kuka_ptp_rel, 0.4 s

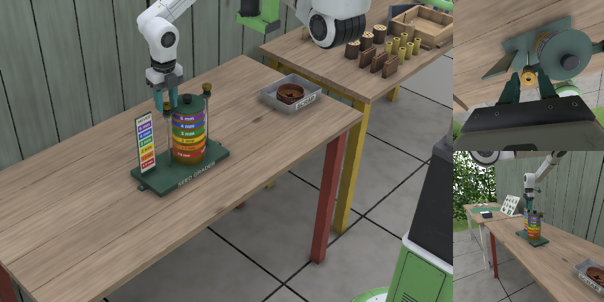R joints 13 103 -119 99 -80 61 88, 717 239 260, 0 0 -100, -15 -99 0, 38. Torso joints 575. Base. Camera -408 1129 1201, 55 -56 -62, -71 -71 1

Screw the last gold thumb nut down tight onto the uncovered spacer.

PTP_REL {A1 0.97, A2 -1.93, A3 2.42, A4 -0.05, A5 -2.11, A6 2.48, A7 -47.07}
